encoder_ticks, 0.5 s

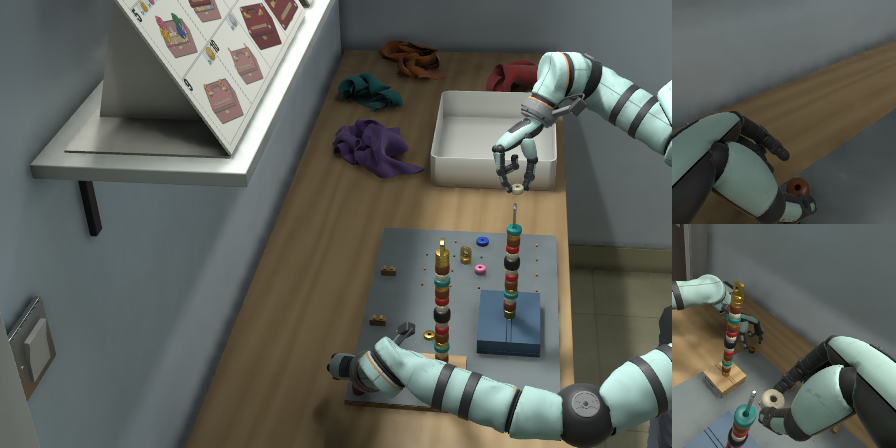R joints 115 62 -50 112 119 -93 102, 501 -22 303, -13 40 -91, 96 28 -1, 8, tips 13 24 104, 13 52 105, 5 37 53. L joints 80 49 -38 54 114 -67 26, 750 203 52, -12 -57 -82, -98 20 0, 26, tips 12 -13 104, 13 -66 105, 6 -37 62. Torso joints 98. Base. Camera 516 1463 1176, 17 -83 -54, -98 -17 -5
3361,2758,1483,3325,3406,994,3208,8,13,24,104,13,52,105,5,37,53,2964,2604,1614,2657,3342,1285,2349,26,12,-13,104,13,-66,105,6,-37,62,98,0,0,2048

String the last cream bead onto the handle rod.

3392,2723,1453,3327,3363,993,3280,0,14,34,101,14,42,102,5,37,53,2964,2604,1613,2659,3340,1286,2351,26,12,-13,104,13,-66,105,6,-37,62,98,0,0,2048
